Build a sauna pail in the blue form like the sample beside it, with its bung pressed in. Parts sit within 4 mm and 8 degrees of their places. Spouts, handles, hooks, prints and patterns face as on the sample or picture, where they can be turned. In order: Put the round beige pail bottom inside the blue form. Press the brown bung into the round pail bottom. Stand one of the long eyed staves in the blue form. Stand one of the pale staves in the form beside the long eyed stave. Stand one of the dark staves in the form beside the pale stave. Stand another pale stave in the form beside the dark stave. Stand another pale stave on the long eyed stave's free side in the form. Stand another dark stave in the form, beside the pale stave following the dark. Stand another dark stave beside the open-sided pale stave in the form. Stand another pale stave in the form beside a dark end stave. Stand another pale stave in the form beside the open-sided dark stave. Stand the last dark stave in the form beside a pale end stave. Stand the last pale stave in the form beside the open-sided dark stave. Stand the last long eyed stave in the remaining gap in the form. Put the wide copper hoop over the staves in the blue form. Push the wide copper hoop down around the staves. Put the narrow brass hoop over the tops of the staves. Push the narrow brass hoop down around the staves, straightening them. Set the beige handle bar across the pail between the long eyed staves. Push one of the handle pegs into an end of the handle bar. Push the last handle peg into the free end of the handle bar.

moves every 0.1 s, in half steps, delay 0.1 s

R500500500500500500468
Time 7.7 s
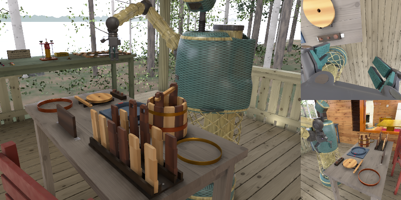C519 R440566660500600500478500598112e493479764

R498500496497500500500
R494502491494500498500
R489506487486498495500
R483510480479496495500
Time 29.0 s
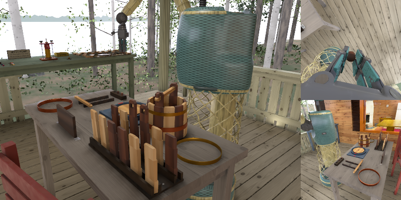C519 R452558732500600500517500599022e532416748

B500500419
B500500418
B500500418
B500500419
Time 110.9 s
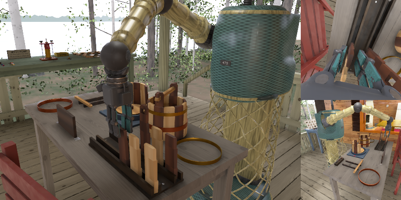C519 R474585426502600501579497561034e510482530

hold
hold
R500498500500500500466
hold
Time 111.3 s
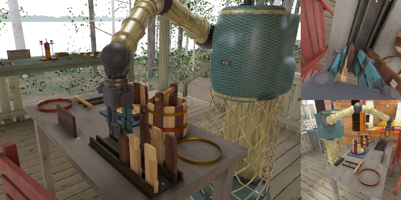C519 R474585426502600501579497561028e510482530

hold
hold
R502498501
R502484501
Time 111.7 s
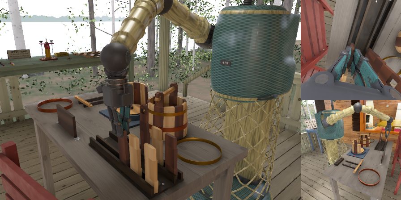C519 R474585426502600501579497561011e510482530

R500468500
R500448500e500478510
R500440503500498500500
R498448513500492500500
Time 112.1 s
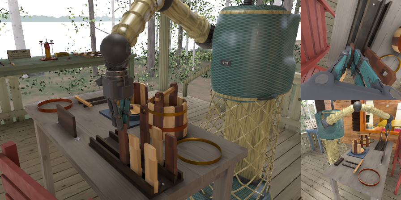C519 R474576426502600501579498562011e510477532

R497470525500484500500
R494484535500476500500
R493494547501468498500
R492498551501464498500
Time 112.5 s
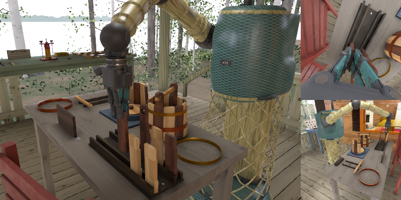C519 R473571434502600502567498574011e507470539

R491498553500462500500e467476548
R493500554500462500500
R492498556500462500500
R493498554500462500500
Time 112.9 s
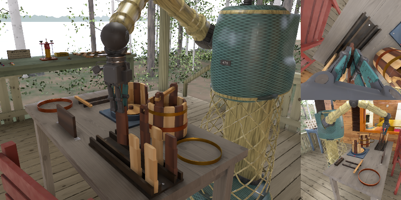C519 R471572445501600502543498590011e501465550

R493498554501462498500
R490498555501464498500
R490500555500464500500e471488553
R492500556500462500500e470490555
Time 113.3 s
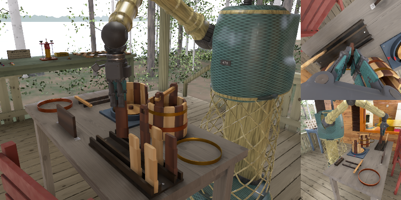C519 R469572457500600502516498599011e496461560

R492498556500462500500e472490552
R493498554500462500500e475490551
R493500554501462498500e475492551
R491500553503462500500e476496550
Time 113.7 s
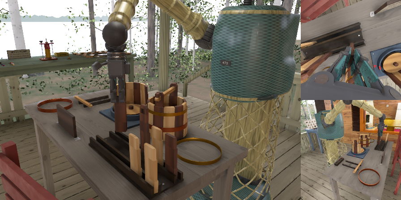C519 R468572469500600502488498599011e490459572

R490498555502462501500
R493500554500464500500
R493498554500464500500
R493500554500462500500
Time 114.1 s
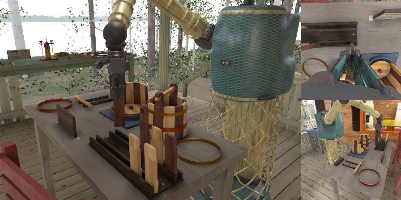C519 R466572481499600502461497592011e485457584

R491498553500462500500e478502558
R490498555501462498500e476506560
R492498556501462498500e479504559
R493500554500464500500e482504559
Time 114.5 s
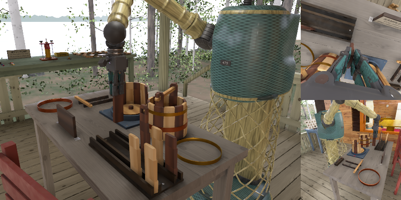C519 R464572491499600502439498579011e482457593

R493500554500464500500e485504558
R493500554502462501500e485506558
R492498556502462501500
R490498555500462500500
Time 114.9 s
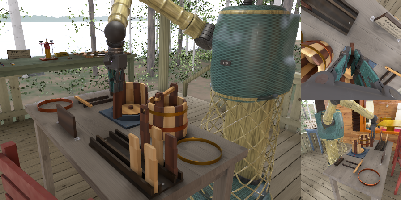C519 R462572504497600501417497556011e478459609

R491498553501462498500
R493500554501462498500
R493500554500462500500e489516563
R493500554500464500500e489518566
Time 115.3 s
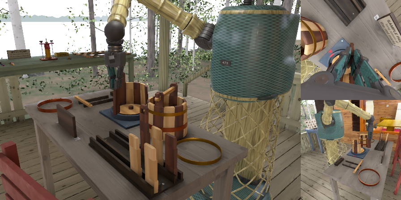C519 R460572516497600500405497530011e475461623

R493498554500464500500e492516561
R490498555502462501500e495514561
R493500554502462501500e495516561
R492500551500464500500
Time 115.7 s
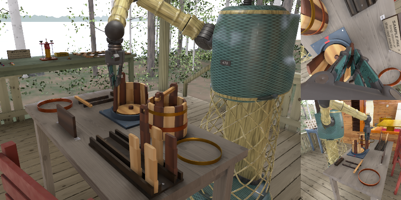C519 R458572528497600500400497502011e474464637

R492500551500466500500
R491502546501470498500
R493506540501478498500
R491512533502488501500
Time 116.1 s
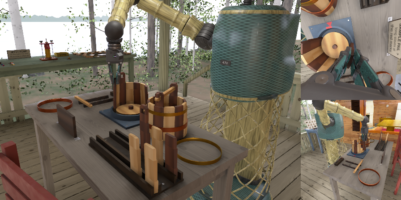C519 R456572538498600499402498480011e474468648

R490516527502494501500e498516526
R495510516
R499504504500500500500
hold
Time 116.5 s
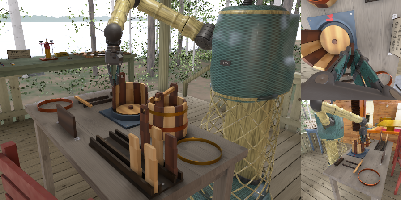C519 R455575542497600499403497478011e473470652

hold
R502514504500506500500
R500530507500512500500
R500536507499510502500
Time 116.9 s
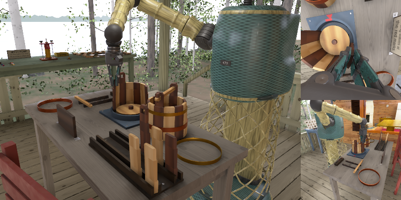C519 R455578543497600500402497482011e473471651

R502532504499508502500
R503526502
R502518501500504500500e494512498
R500510500
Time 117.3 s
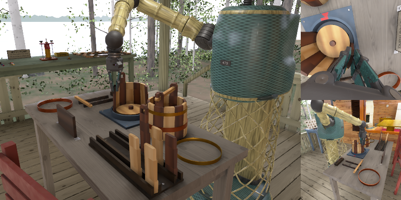C519 R455584544497600499401497486011e472473651

hold
hold
hold
R502500501500500500523
hold
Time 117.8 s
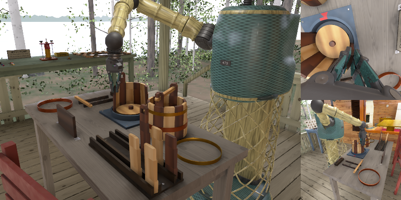C519 R455584544497600499401497487011e472473651

hold
R501498498
R501496498
R501484498
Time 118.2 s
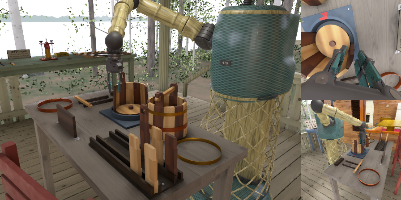C519 R455584544497600499401497487034e472473651

R501468498
R501448498
R502436497e513480512
R509442481500498500500e508482496
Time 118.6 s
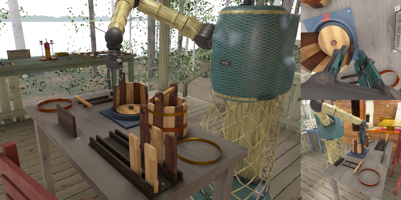C519 R455578544497600499401497487034e473470652

R516458465501496498500e503480472
R526474437501492498500e498478442
R536486417501490498500e496480420
R541488406500490500500e498482407
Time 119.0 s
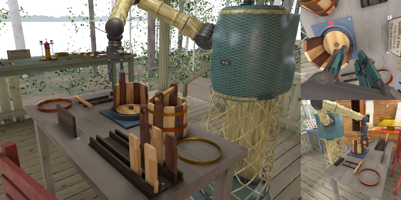C519 R459568534498600499402498483034e474465642

R543488400500488500500e499486403
R543488400500488500500e502488402
R541490399500488497500e503492404
R543488397500488497500e507494406
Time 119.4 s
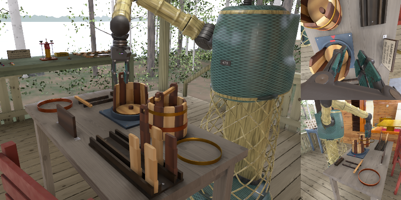C519 R467566515498600500403498475034e474462626

R544488399498488499500e509498405
R543488400500490500500e513500408
R543488400498490499500e515504407
R544488399498488499500e517506409
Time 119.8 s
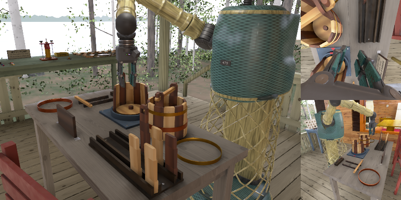C519 R477563491499600501406499466034e477462600

R541488399498488499500e520508408
R541488399498488499500e524510409
R542490402500488500500e527514408
R543490400500488500500e530518408
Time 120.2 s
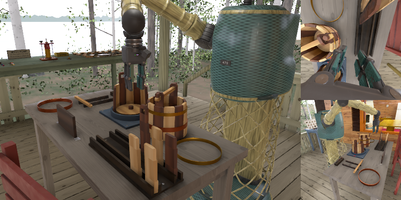C519 R486561469500600500409500458034e483464580

R543490400498490499500e533518410
R541494399498490499500e536524410
R541498399498488499500e539530409
R542502402500488500500e541534409
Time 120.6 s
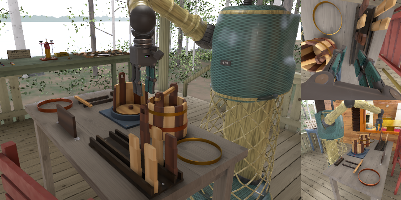C519 R494559450501600501412501452034e488468565

R541502403500490500500
R534512419498490499500
R526526437498490499500
R515548462500490500500
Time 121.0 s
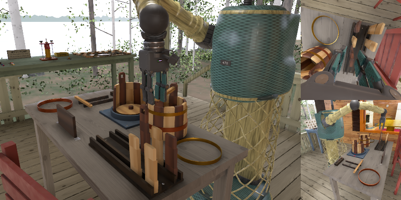C519 R503560430502600502417502445034e498475546

R508562479500492500500e504542474
R504558491498494499500e495536486
R501540496e495522494
R500518500499498502500e497510498
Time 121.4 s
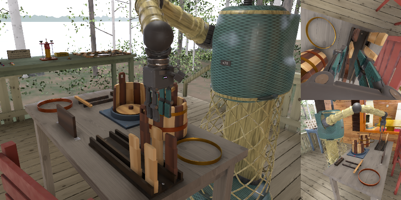C519 R505573424503600502421504439034e500485539

hold
R500500500
hold
R500502500
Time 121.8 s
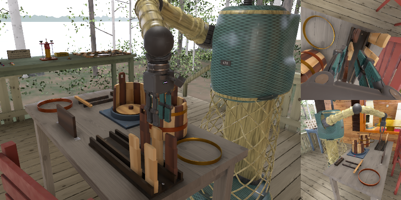C519 R505574423502600502421503439034e500485539

R502512501
R500526500
R499540502
R499546502
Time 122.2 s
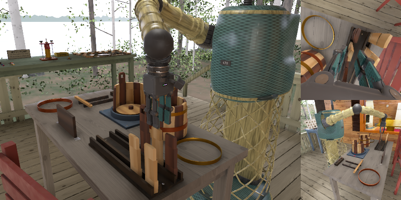C519 R505578423502600502421503439034e499487538

R499538502
R500524500
R502512501
hold
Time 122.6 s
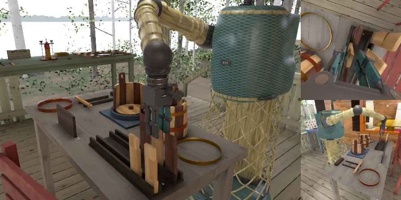C519 R505585424502600502421503439034e499490537

hold
hold
R500498500499500502466
hold
hold
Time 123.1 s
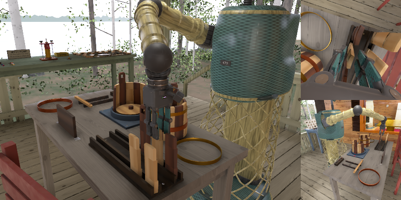C519 R505585424502600501421502439031e499490537

R500500500
hold
hold
R500492500
R500476500e495496506
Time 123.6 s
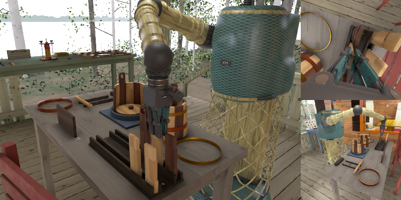C519 R505585424501600501421502439011e499489537

R500452500e497482510
R502430501e505466511
R502408501500506500500e509454511
R502394501501514498500e512450514
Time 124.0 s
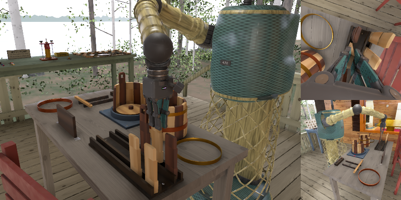C519 R504576424501600501421502439011e499485539

R500386500501518498500e516446512
R500386500500520500500e519446511
R499388504500522500500e518448513
R493390512500522500500e515448521
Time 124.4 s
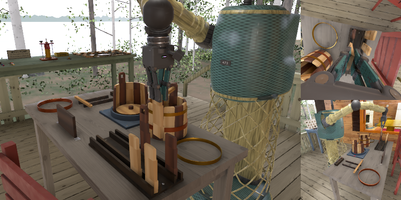C519 R505549424502600501413502451011e503471543

R484402523500522500500e507450527
R479424536501520498500e497458535
R471450550501518498500e482464549
R459474569500520500500e468466568
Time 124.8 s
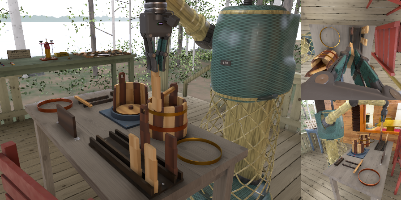C519 R502532429502600500407502464011e503463548

R454494587500522500500e459468584
R451502601501522498500e456472594
R457512603501522498500e459474594
R464528600503522500500e461482591
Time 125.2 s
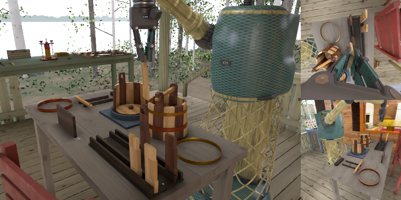C519 R492529446503600500402502479011e495456566

R469540596503522500500e465488586
R474550597503522500500e469492584
R480550599500522500500e472494586
R484550600500522500500e476494584
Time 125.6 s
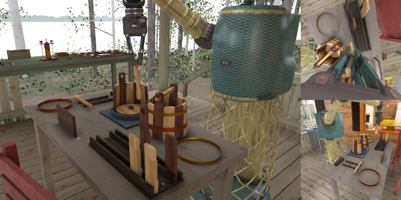C519 R485537468503600500400503495011e488453585

R490550599501522498500e480494582
R494550600503522500500e484496580
R499552600503522500500e486498581
R503548598500522500500e490498579
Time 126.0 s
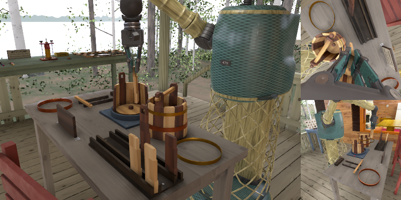C519 R483550492503600499401503514011e482452608

R509550600500522500500e492496579
R514550599501524498500e496498576
R518550597501524498500e500500572
R521550597503522500500e501500570
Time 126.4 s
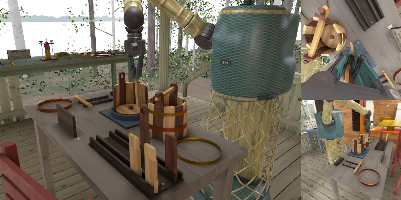C519 R485561514503600498405504531011e481451625

R523548591502520501500e501500563
R524544582502518501500e503502554
R523536564501512498500e502502541
R521528542e501502523
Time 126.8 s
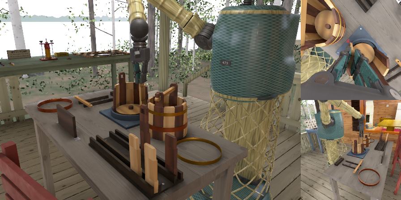C519 R489570531502600498410503543011e482452635

R515516521e500502507
R507508507e499502502
hold
hold
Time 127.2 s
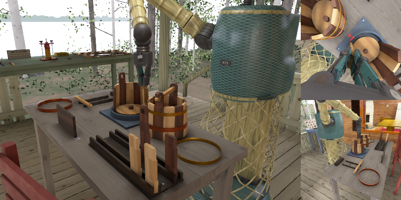C519 R492575537503600498411504545011e482452639

R501498498
R502506501502498501500
R504518505500492503500
R504530508500490503500
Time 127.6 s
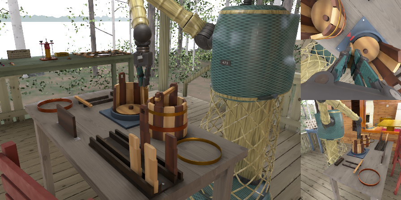C519 R492577538503600499410503543011e481452638

R502534507500492500500e489516495
R501530506500494500500e488518496
R502524504500496500500
R502516501
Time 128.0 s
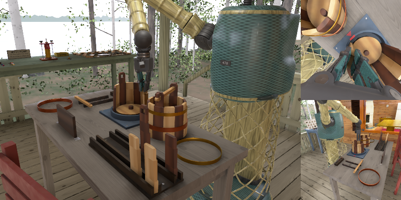C519 R493583539502600499408503538011e479455636

hold
R500500500
hold
hold
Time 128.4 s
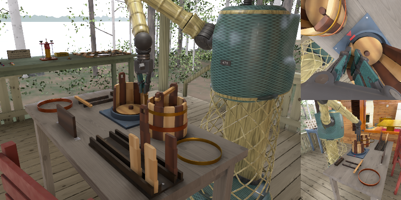C519 R493584539502600499408503538011e479455636

R501500498500498500523
hold
hold
R502498501
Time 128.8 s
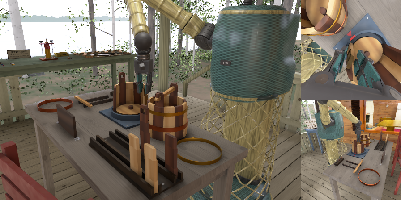C519 R493584539503600499407503537035e479456636

R502490501
R500478500
R500458500
R501440498e516482529
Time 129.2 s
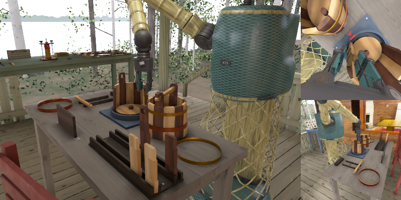C519 R493581539502600499407503537034e480455637

R501436488500498500500e513484519
R500448470500494500500e509488494
R497466446500488500500e501492461
R496478420500482500500e495498432
